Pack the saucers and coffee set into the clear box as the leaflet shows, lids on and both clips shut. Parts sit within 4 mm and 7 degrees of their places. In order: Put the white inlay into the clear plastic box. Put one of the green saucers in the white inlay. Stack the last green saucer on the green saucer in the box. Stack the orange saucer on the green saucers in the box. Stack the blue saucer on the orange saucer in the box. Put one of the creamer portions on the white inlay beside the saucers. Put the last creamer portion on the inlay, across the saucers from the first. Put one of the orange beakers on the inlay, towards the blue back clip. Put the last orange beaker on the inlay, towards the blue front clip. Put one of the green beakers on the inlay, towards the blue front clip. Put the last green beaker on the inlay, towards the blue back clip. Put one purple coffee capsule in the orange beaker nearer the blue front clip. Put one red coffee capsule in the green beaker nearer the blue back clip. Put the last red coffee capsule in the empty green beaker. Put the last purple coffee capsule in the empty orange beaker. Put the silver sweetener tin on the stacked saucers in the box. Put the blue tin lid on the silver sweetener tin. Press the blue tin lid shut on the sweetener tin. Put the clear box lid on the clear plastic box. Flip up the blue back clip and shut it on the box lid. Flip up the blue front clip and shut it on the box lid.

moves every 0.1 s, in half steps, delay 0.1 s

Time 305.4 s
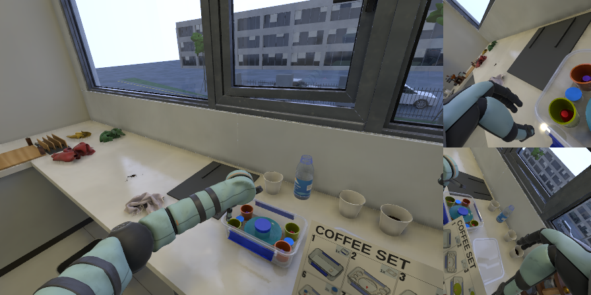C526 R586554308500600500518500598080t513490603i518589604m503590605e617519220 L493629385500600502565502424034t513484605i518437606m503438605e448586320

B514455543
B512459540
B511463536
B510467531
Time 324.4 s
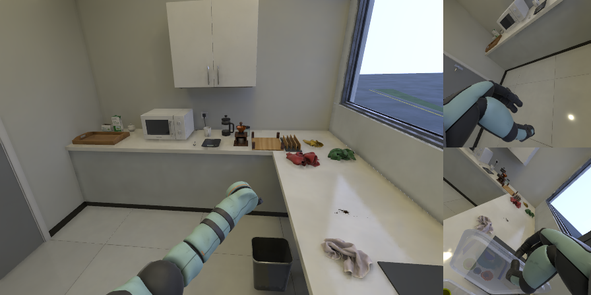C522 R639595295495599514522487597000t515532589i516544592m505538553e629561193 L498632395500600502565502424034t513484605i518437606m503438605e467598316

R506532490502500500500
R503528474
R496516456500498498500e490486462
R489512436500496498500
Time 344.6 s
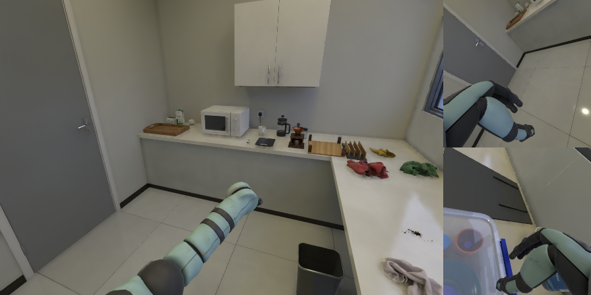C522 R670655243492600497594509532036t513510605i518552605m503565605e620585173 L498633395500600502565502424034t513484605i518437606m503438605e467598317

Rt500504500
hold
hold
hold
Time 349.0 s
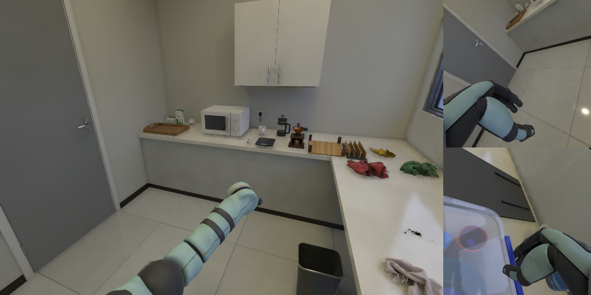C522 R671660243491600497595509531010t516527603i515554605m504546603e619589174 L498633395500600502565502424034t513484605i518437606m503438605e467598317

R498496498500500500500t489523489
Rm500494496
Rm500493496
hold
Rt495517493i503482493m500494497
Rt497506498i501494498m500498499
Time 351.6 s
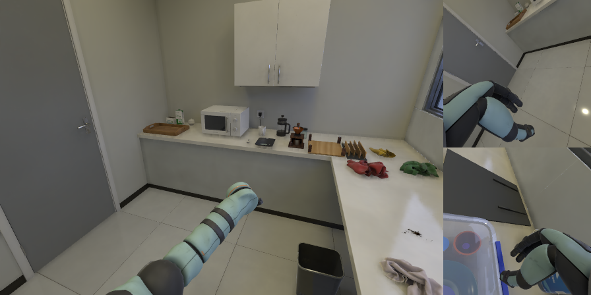C522 R671652243492600497594509533028t519512605i518553605m504552604e620582173 L498633395500600502565502424034t513484605i518437606m503438605e467598317

Rt513474496i499482493m501484492
Rt514477491
Rt514481489
Rt515488490i500498499
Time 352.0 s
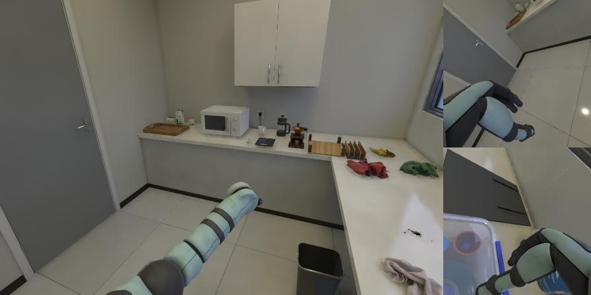C522 R671652243492600497594509533042t537481598i517535598m505537596e620582173 L498633395500600502565502424034t513484605i518437606m503438605e467598317

Rt512494493
Rt512499495
Rt515500493
Rt515499491
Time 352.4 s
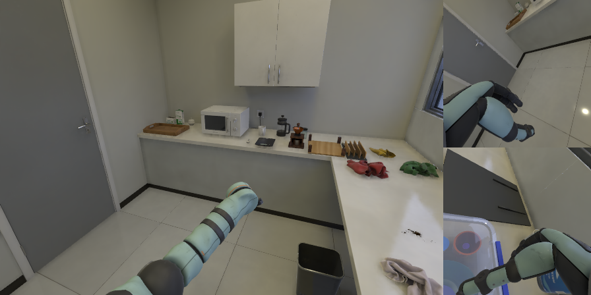C522 R671652243492600497594509533041t554481592i517534598m505536596e620582173 L498633395500600502565502424034t513484605i518437606m503438605e467598317

Rt515498489
Rt514497488
R496496500500498500500t514498487
R488496505500490500500t513499486
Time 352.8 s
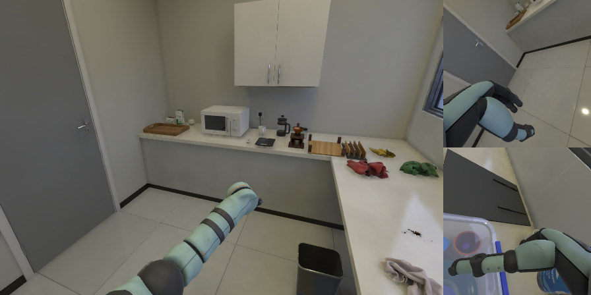C522 R671652243492600497594509534036t573487581i517534598m505536596e620582173 L498633395500600502565502424034t513484605i518437606m503438605e467598317

R478496511498480500500t512498485
R471496517498472502500t511499484
R465498522496466502500t511502484
R463498522496464502500t509502485
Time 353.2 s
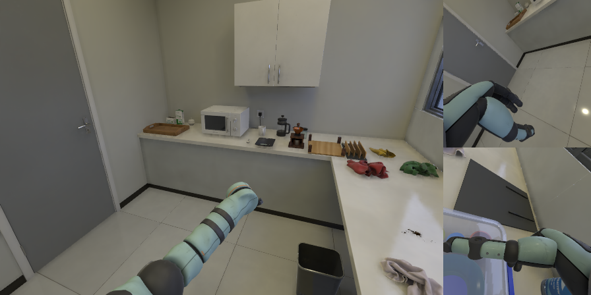C522 R665652246492599493585510552034t588489564i517534598m505536596e621580172 L498633395500600502565502424034t513484605i518437606m503438605e467598317

R463498522498462502500t507503487
R463498522498462502500t507504485
R463498522496464502500t506505486
R461498524496464502500t505506487
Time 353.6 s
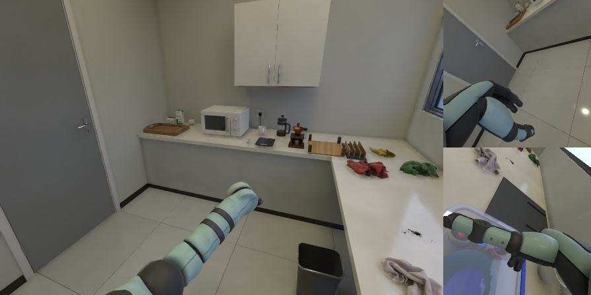C522 R657652251494599488567513573028t598494546i517534598m505536596e622579173 L498633395500600502565502424034t513484605i518437606m503438605e467598317

R461498524498462502500t505507487
R463498522498462502500t504506487
R463498522496464502500t502504489
R461498522496464502500
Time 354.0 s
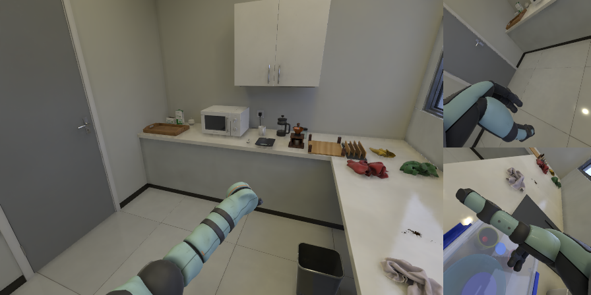C522 R649653256496599484543516589017t603506533i517534598m505536596e623578176 L498633395500600502565502424034t513484605i518437606m503438605e467598317

R461498524498462502500t500498495
R463498524498462502500
R463498522496464502500
R463498522496464502500
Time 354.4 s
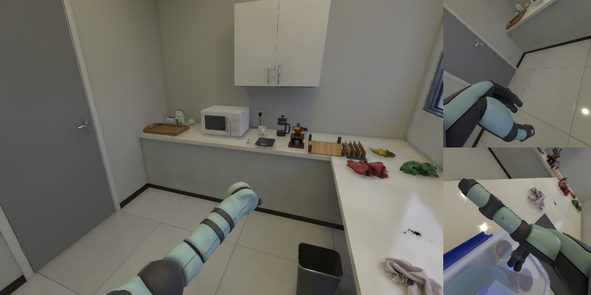C522 R641653261500598481516519597019t603503528i517534598m505536596e624580179 L498633395500600502565502424034t513484605i518437606m503438605e467598317

R461498522498464502500
R461498522498464502500
R463498524496462502500
R463498522496462502500
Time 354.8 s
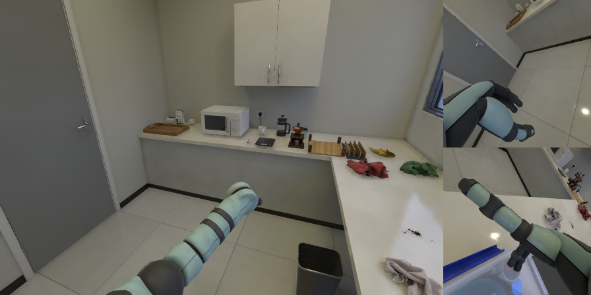C522 R633654265505598479488521597019t603503528i517534598m505536596e624583184 L498633395500600502565502424034t513484605i518437606m503438605e467598317

R461498522498464502500
R461498522496464502500
R463498522496464502500
R471498517498472502500
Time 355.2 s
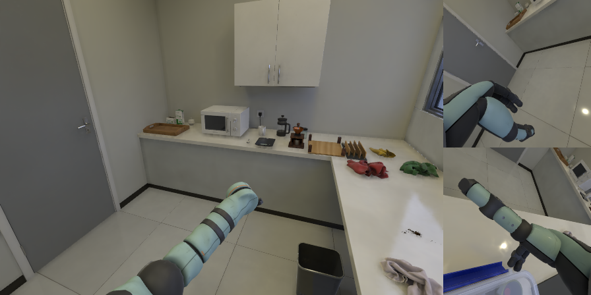C522 R625654270510597478461524589019t603503528i517534598m505536596e625587190 L498633395500600502565502424034t513484605i518437606m503438605e467598317

R478498511498480500500
R486498505500488500500
R494496500500496500500
hold
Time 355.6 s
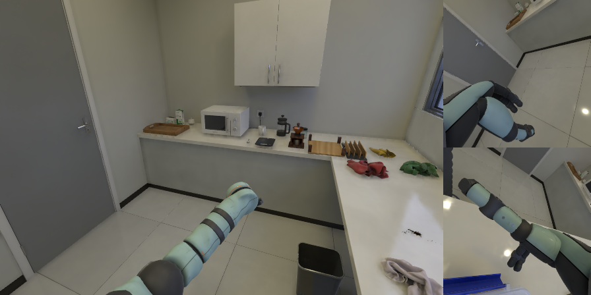C522 R622654272512597479452524584019t603503528i517534598m505536596e625588192 L498633395500600502565502424034t513484605i518437606m503438605e467598317

hold
R498518500500502500500
R500540500
R498558500
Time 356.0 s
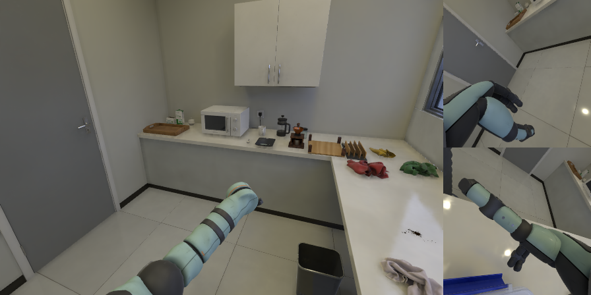C522 R623659272511597479453524585019t603503528i517534598m505536596e624591193 L498633395500600502565502424034t513484605i518437606m503438605e467598317

R496568500
R500566498
R506558496
R512542493
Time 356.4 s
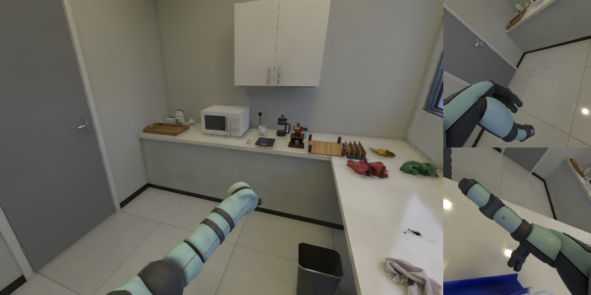C522 R623674271511597478453524585019t603503528i517534598m505536596e620600195 L498633395500600502565502424034t513484605i518437606m503438605e467598317

R520524489
R522510489
R520500489
R516492491
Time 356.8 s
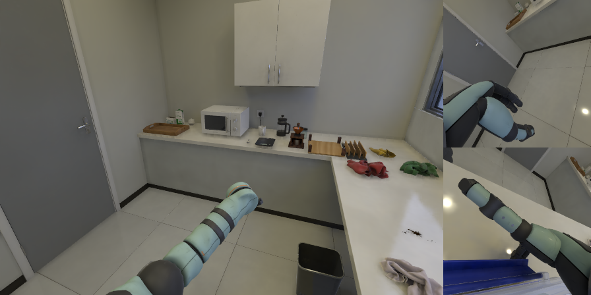C522 R628678269511597479453524585019t603503528i517534598m505536596e619602195 L498633395500600502565502424034t513484605i518437606m503438605e467598317

R512488493
R506482496
R500480498
R492484502
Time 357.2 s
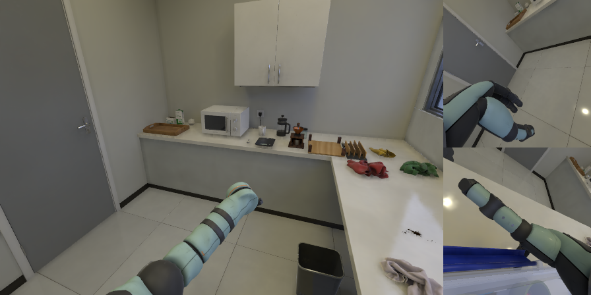C522 R630675269512597479453524585020t603503528i517535598m505536596e620600195 L498633395500600502565502424034t513484605i518437606m503438605e467598317

R486490505i499499499
R482490505i499498498
R480490507i500499499
R482490507i500501501
